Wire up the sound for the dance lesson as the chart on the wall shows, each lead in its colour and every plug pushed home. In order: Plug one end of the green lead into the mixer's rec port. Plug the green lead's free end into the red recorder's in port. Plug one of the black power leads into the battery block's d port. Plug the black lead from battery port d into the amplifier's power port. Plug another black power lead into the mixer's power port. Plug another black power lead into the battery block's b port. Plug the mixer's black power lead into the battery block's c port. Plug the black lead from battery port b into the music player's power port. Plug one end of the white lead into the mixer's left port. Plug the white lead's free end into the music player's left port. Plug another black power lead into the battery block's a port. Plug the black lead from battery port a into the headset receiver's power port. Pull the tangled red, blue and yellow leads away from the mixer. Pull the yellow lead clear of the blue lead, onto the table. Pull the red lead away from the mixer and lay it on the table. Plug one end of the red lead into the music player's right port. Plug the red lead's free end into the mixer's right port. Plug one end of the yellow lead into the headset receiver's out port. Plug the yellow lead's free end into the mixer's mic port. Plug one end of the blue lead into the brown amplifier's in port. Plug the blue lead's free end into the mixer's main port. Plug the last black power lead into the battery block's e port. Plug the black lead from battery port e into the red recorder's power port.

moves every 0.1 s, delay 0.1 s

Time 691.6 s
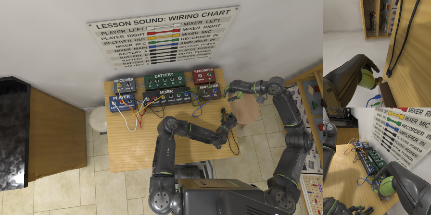C578 R586719310472591468424499565006t515532624i516562626m507544575r491540566l478539559e657705254 L598769297493561579401503488006t515468624i516438626m507457574r490460566l479461559e507711270

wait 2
L499499499
hold
L499501499500501499500
L498507499500502499500
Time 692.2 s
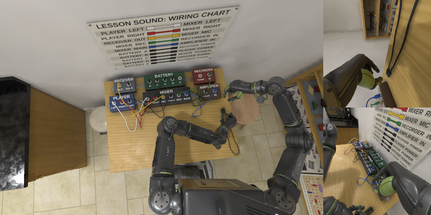C578 R586719310472591468424499565006t515532624i516562626m507544575r491540566l478539559e657705254 L597769297493562579401503488006t515468624i516438626m507457574r490460566l479461559e507711270

L497513499500502500500
L497517499500503500500
L498517498
L498513499500501500500
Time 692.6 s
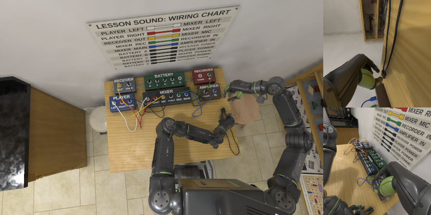C578 R586719310472591468424499565006t515532624i516562626m507544575r491540566l478539559e657705254 L596776297496562579400503492006t515468624i516438626m507457574r490460566l479461559e505714269

L499509499
L500507499
L500506499
L499504499
